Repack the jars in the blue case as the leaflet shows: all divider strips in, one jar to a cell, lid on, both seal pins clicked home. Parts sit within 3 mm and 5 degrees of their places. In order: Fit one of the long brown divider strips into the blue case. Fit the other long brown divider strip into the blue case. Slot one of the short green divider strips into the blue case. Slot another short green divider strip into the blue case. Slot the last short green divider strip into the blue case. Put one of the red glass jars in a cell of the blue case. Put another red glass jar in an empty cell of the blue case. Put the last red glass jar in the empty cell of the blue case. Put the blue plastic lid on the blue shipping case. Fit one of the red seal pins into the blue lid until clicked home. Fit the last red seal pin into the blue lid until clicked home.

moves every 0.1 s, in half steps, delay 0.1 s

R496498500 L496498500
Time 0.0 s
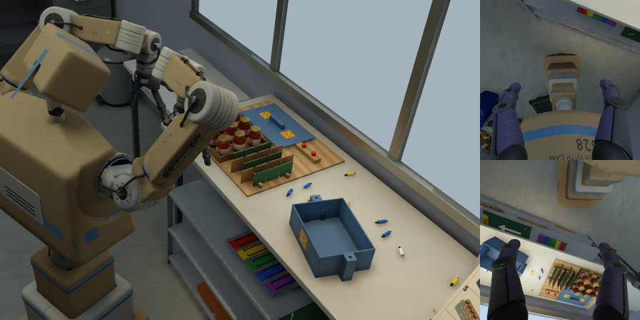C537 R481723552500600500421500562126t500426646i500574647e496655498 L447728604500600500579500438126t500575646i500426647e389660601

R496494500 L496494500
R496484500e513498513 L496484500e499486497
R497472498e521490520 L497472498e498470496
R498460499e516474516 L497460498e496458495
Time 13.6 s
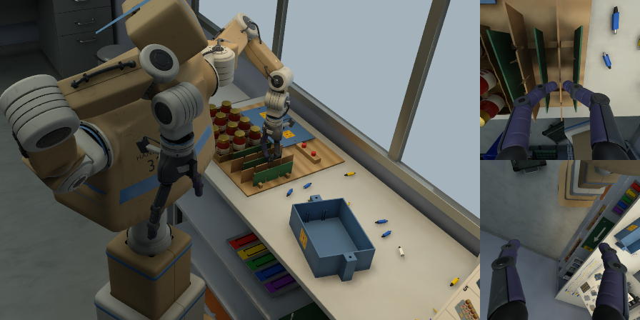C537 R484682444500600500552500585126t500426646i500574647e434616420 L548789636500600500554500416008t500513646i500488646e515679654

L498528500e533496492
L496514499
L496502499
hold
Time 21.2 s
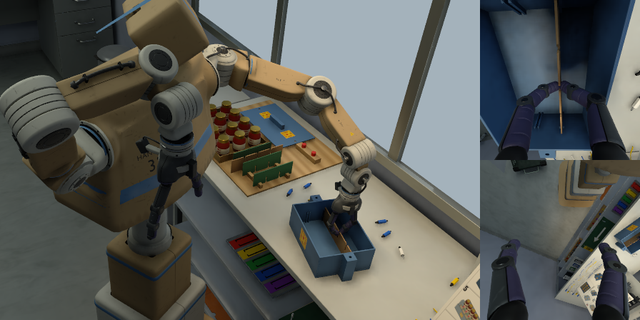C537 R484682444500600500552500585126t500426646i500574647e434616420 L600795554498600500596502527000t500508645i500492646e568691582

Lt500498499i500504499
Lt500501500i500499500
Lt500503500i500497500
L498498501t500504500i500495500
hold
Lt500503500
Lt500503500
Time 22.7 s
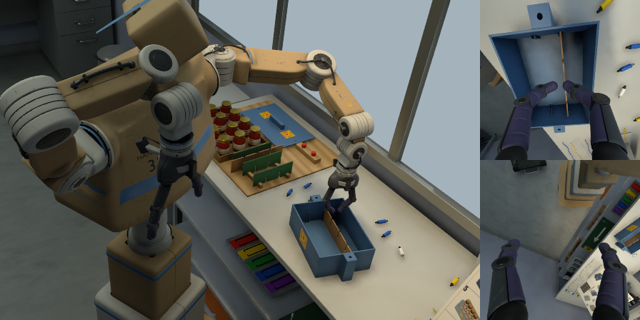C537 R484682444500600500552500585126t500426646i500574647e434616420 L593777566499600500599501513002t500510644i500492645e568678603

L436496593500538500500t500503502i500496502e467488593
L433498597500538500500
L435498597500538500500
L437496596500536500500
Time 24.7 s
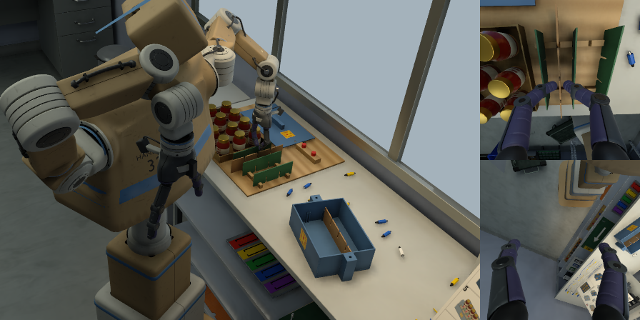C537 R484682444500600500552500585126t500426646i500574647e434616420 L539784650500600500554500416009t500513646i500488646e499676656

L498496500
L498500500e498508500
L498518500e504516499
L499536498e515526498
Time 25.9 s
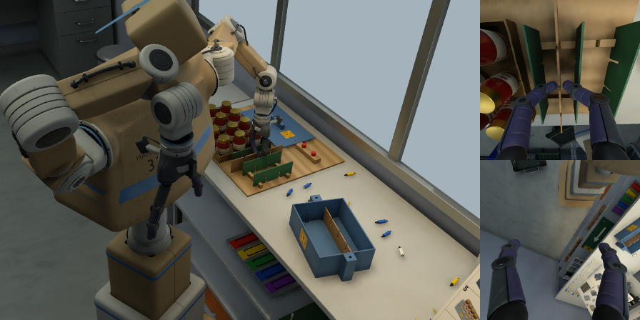C537 R484682444500600500552500585126t500426646i500574647e434616420 L539793650500600500554500416005t500511646i500489647e503682655

Lt500495500i500505500
Lt500497498i500505498
Lt500493496i500511495
Lt500490494i500516491
hold
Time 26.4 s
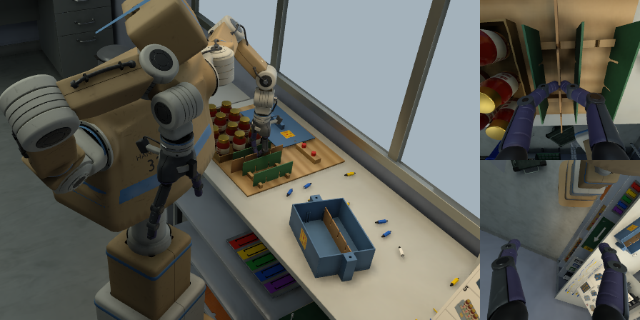C537 R484682444500600500552500585126t500426646i500574647e434616420 L539793650500600500554500416000t500508646i500492647e503682655

Lt500489495i500515492
Li500515493
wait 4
L499496498
hold
L499498498
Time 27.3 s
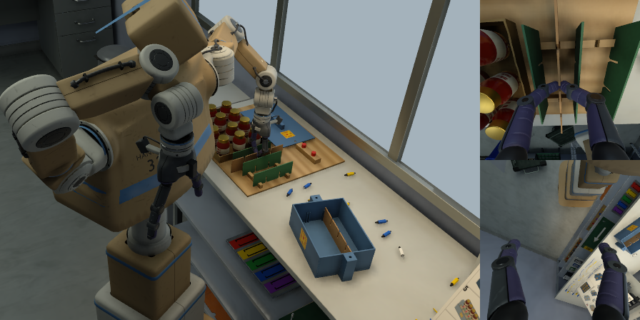C537 R484682444500600500552500585126t500426646i500574647e434616420 L539793650500600500554500416000t500507646i500493646e503682655

hold
hold
L498462500
L499424498e470464505
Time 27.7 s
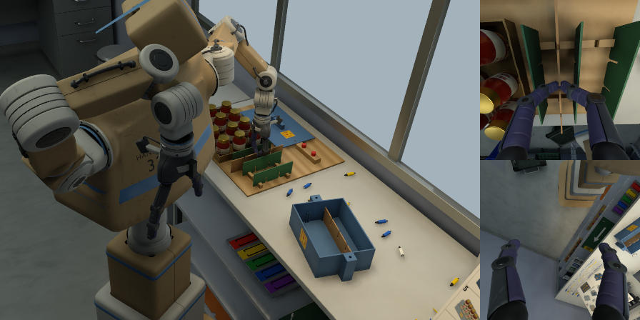C537 R484682444500600500552500585126t500426646i500574647e434616420 L539791650500600500554500416000t500507646i500493646e502680655

L500402490
L506400477498498500500
L517422457500488500500
L528448437500474500500
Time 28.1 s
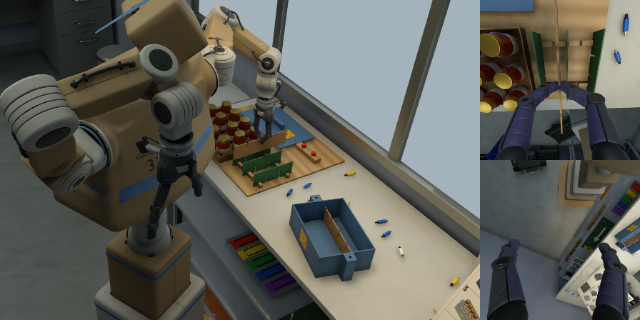C537 R484682444500600500552500585126t500426646i500574647e434616420 L540774646501600500555499416000t500507646i500493646e497673656

L537472416500464500500e557510495
L542488405502462500500e578520494
L546494398502462499500
L546496396500462498500
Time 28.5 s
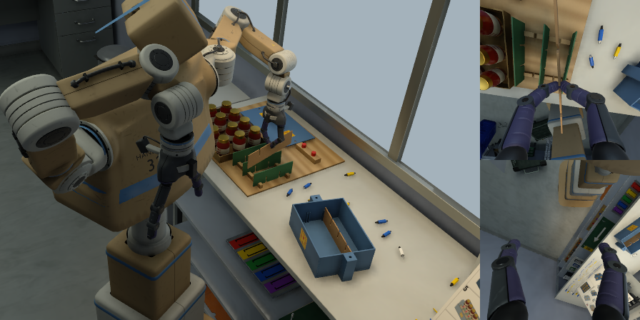C537 R484682444500600500552500585126t500426646i500574647e434616420 L550769626502600502576500435000t500507646i500493646e513674654

L544496396500462500500
L546494396500462500500
L546494396502462499500
L546496396502462499500
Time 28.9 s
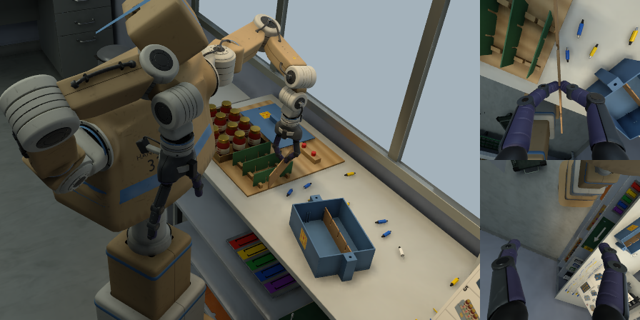C537 R484682444500600500552500585126t500426646i500574647e434616420 L559769608501600503589500454000t500507646i500493646e531675648

L544496397500462498500
L546494396500460498500
L544494397502462500500e585498397
L544496396502462500500e576486391
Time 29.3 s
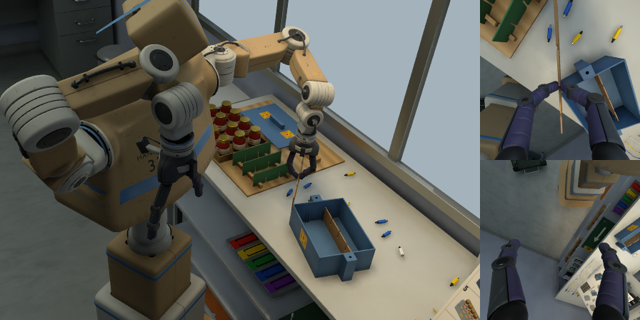C537 R484682444500600500552500585126t500426646i500574647e434616420 L571768584500600505599500484000t500507646i500493646e557677625

L546496398502462499500e565482386
L546494398502462499500e553482385
L546494398502462499500
L542494403500466498500e529494392
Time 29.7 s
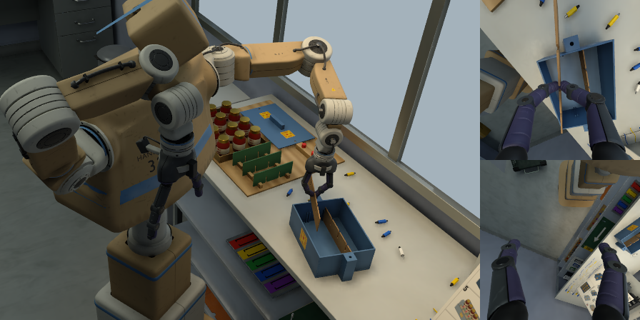C537 R484682444500600500552500585126t500426646i500574647e434616420 L581768562499600507599500511000t500507646i500493646e568673602

Re504500501 L531496423500472500500e516492409
L524496444500480500500e509490430
L511498474500490498500e503498464
L502494492e501500488
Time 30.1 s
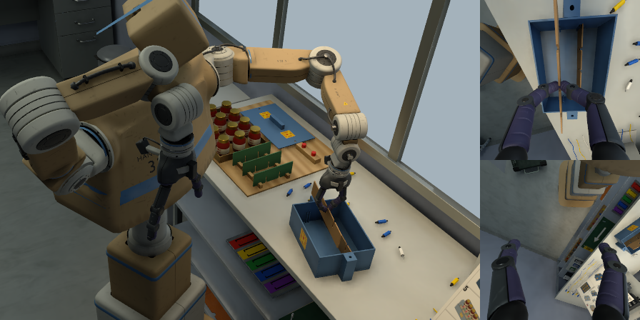C537 R484682444500600500552500585126t500426646i500574647e434616420 L586768550497600508597501526000t500507646i500493646e570672589

hold
hold
hold
hold
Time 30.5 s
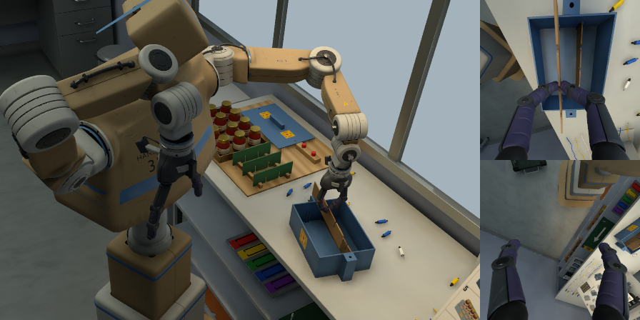C537 R484682444500600500552500585126t500426646i500574647e434616420 L587768550498600508597500526000t500507646i500493646e570672588

hold
L498496501
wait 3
L498508501500500502500
L498520501501500504500
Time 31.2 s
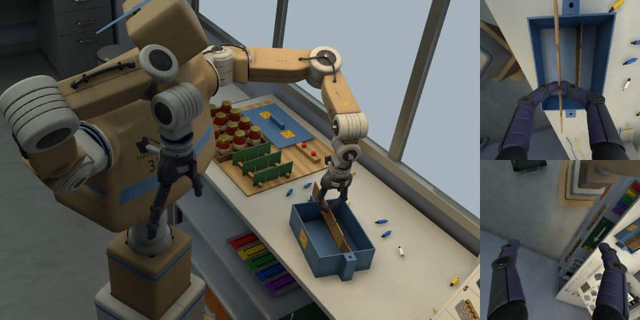C537 R484682444500600500552500585126t500426646i500574647e434616420 L587768550498600508597500526000t500507646i500493646e570672588

L496524501
L496518499
L499510496
L500504490
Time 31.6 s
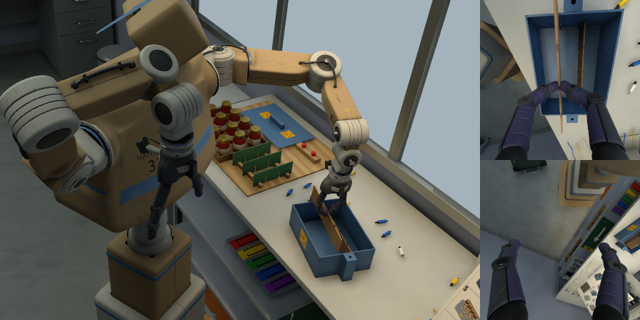C537 R484682444500600500552500585126t500426646i500574647e434616420 L587772550496600508597502526000t500507646i500493646e570675586

L500502492498500500500
L498506500496500499500
L497514505489500495500
L494520509485500494500
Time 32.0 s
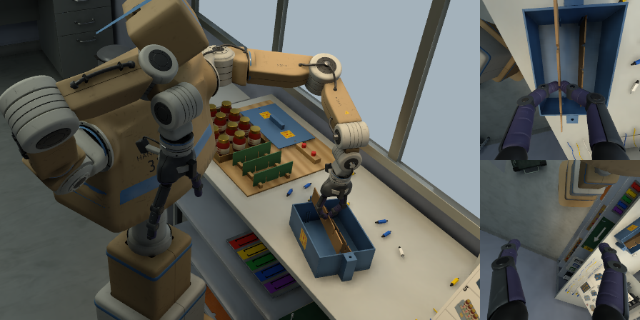C537 R484682444500600500552500585126t500426646i500574647e434616420 L587775549496600506597502526000t500507646i500493646e570677588

L494530509488500497500
L496540507
L497540503
L496530501
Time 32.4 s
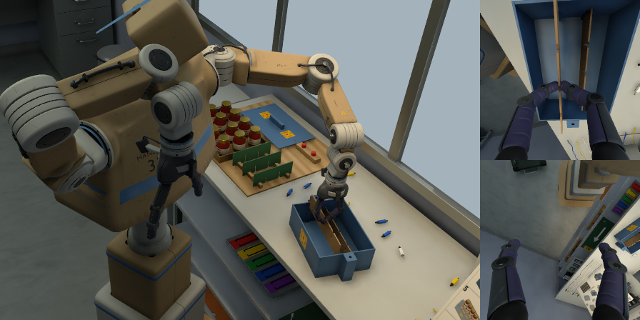C537 R484682444500600500552500585126t500426646i500574647e434616420 L587782551498600500597502526000t500507646i500493646e570681591

L496516501
hold
hold
hold
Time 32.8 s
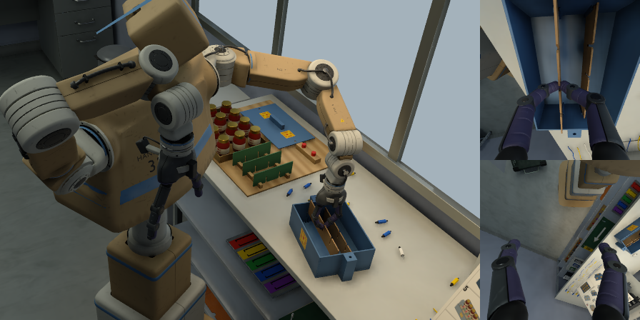C537 R484682444500600500552500585126t500426646i500574647e434616420 L586786551498600500597502526000t500507646i500493646e570683591

L498518500t500490496i500516492
L498540500
L498548501
L498538501
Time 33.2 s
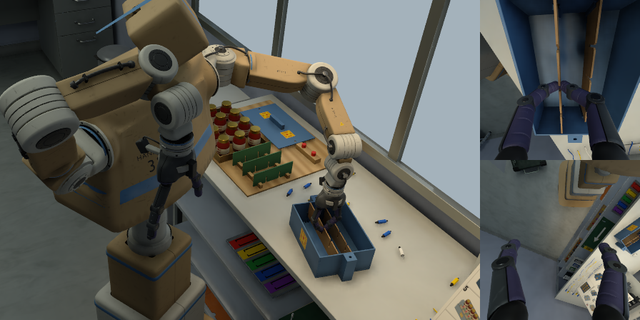C537 R484682444500600500552500585126t500426646i500574647e434616420 L586791551498600500597502526000t500507646i500493646e569687588

L498522501
hold
hold
hold
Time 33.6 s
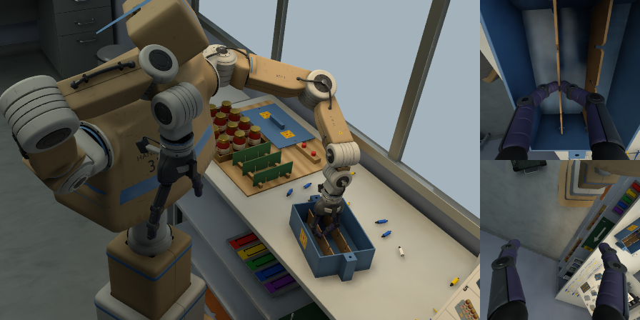C537 R484682444500600500552500585126t500426646i500574647e434616420 L587795551498600500597502526000t500506646i500493646e569689588

Lt500493497i500512495
Lt500498499i500504498
Lt500501500i500499500
Lt500503500i500497500
Lt500505500i500495500
Lt500508500i500493500
Lt500506500i500495500
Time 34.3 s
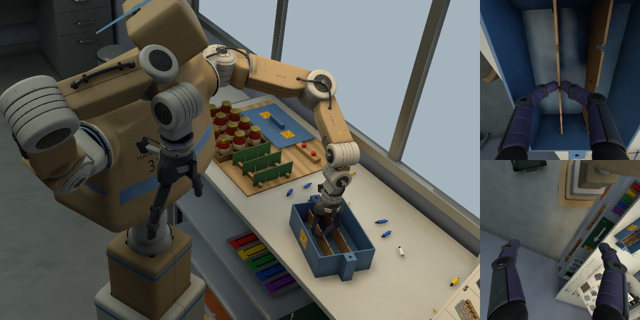C537 R484682444500600500552500585126t500426646i500574647e434616420 L587796551498600500597502526003t500510646i500490646e569689588

Lt500503500i500498500
L498490500
L498460500
L495428503t500501500i500499500
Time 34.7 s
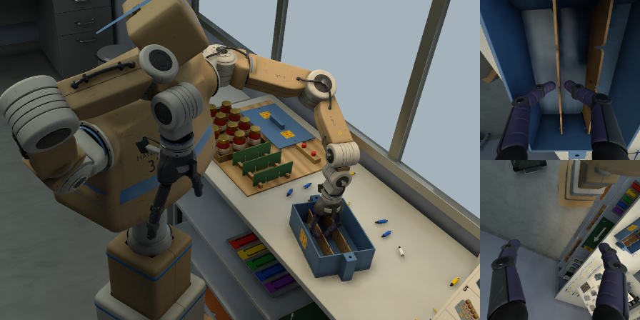C537 R484682444500600500552500585126t500426646i500574647e434616420 L587795551498600500597502526013t500515646i500485646e569688589

L489416518500496500500
L482422533500490500500e498448549
L474450545502480500500t500501500e494470550
L470474554501468502500e489488555
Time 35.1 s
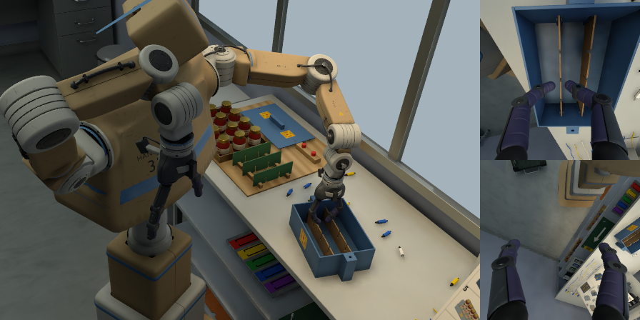C537 R484682444500600500552500585126t500426646i500574647e434616420 L584779555499600499595501530015t500516646i500485646e569678599

L468490564501462502500e483498562
L464494571500460500500
L461498577500460500500
L460498579500462500500
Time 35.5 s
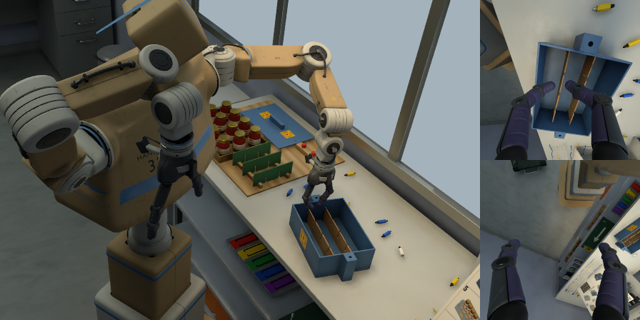C537 R484682444500600500552500585126t500426646i500574647e434616420 L579777567499600499586501552015t500517646i500485646e565678610

L461496577500462500500
L459496576502462500500
L459498576501462502500
L461498577500460500500
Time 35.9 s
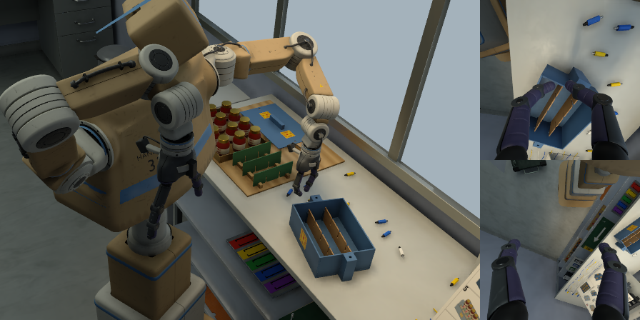C537 R484682444500600500552500585126t500426646i500574647e434616420 L570777585500600499565501576016t500517646i500484646e553678630

L461498577500460500500
L461498577500462500500
L461498577502462500500
L461496577502462500500
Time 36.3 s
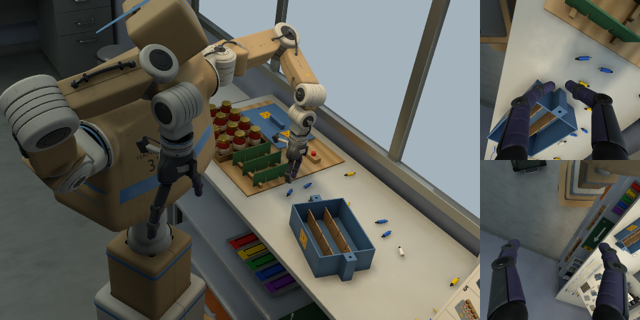C537 R484682444500600500552500585126t500426646i500574647e434616420 L563777599500600499544501590016t500517646i500485646e543677640

L461496577500460500500e423496545
L461498575500462500500e420500540
L459498574500462500500
L461498575502462500500
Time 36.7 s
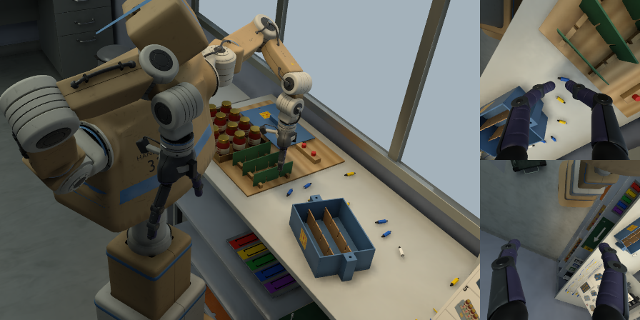C537 R484682444500600500552500585126t500426646i500574647e434616420 L554777617500600499514501599016t500517646i500484646e523676651

L461498577502462500500
L461496575500462500500
L461496577500460500500e429494513
L461498577502462500500e434496508
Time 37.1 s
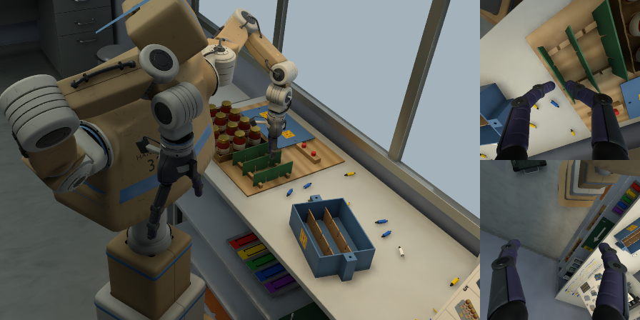C537 R484682444500600500552500585126t500426646i500574647e434616420 L547777631500600499490501599016t500517646i500484646e511674655

L464500571502462499500
L464500569502462500500
L469504560500460500500
L473508553500464500500
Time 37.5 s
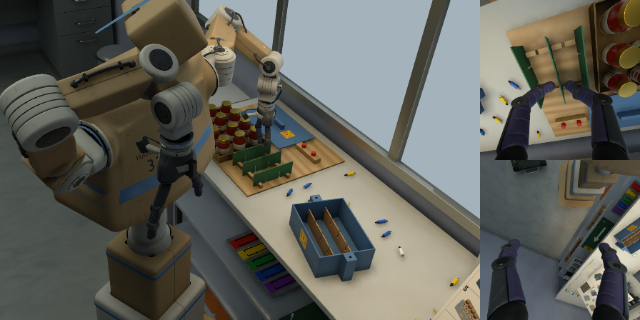C537 R484682444500600500552500585126t500426646i500574647e434616420 L539778649500600500459500591016t500517646i500484646e497673656

L476522546502476499500
L478532538
L486524523
L494508509500500500500
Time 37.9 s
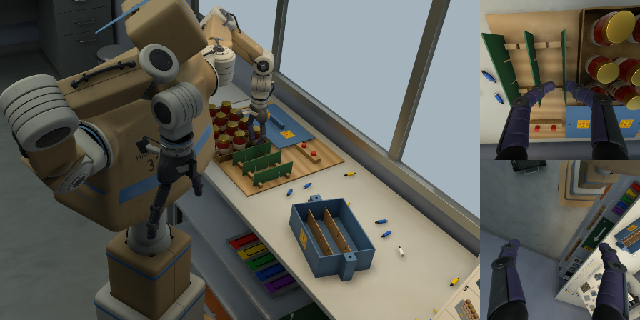C537 R484682444500600500552500585126t500426646i500574647e434616420 L535784658500600500446500584016t500517646i500484646e495675656

hold
hold
hold
hold
L499496498
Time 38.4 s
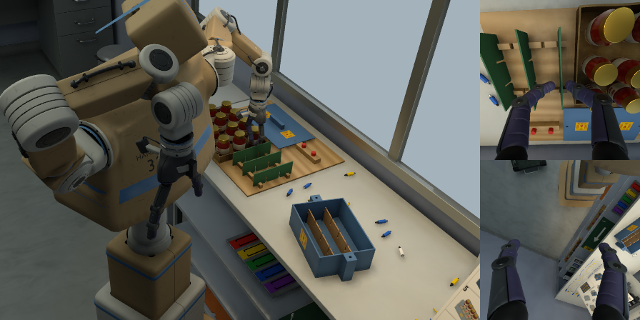C537 R484682444500600500552500585126t500426646i500574647e434616420 L534784658500600500446500584016t500517646i500484646e496676656

hold
hold
hold
L494516501e496520499
L489536503e502528499
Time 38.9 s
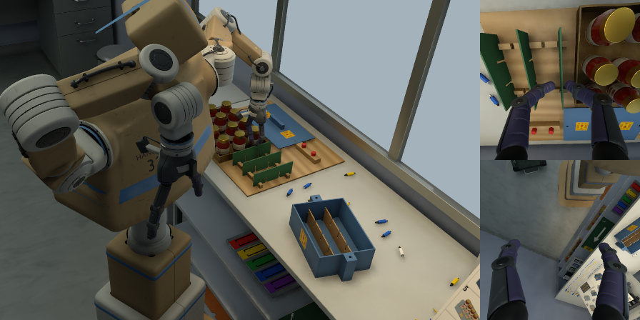C537 R484682444500600500552500585126t500426646i500574647e434616420 L535784658500600500446500584016t500517646i500484646e495677656

L491544504
L498534501
L500520498
L499504498
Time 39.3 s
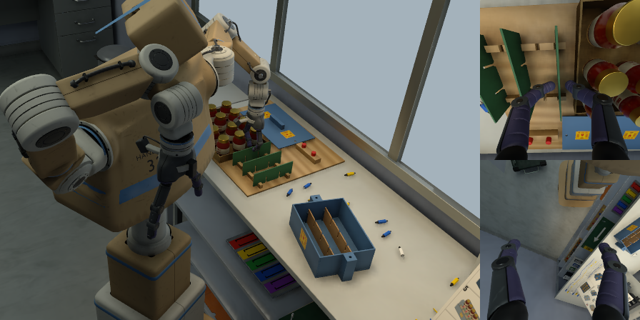C537 R484682444500600500552500585126t500426646i500574647e434616420 L533793658500600500446500584016t500517646i500484646e498682656

hold
Lt500495500i500504500
hold
Lt500495500i500504500
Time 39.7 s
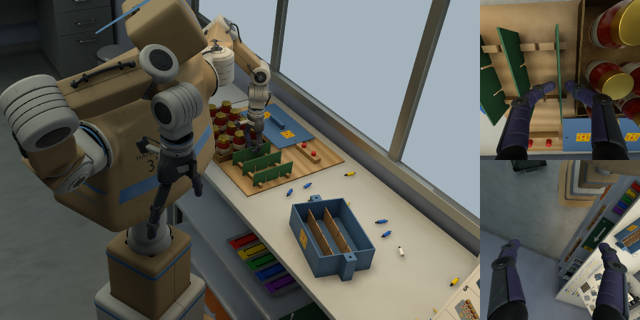C537 R484682444500600500552500585126t500426646i500574647e434616420 L534793658500600500446500584014t500516646i500485646e497682656

Lt500495500i500504500
Lt500495500i500504500
Lt500495500i500504500
Lt500496500i500505500
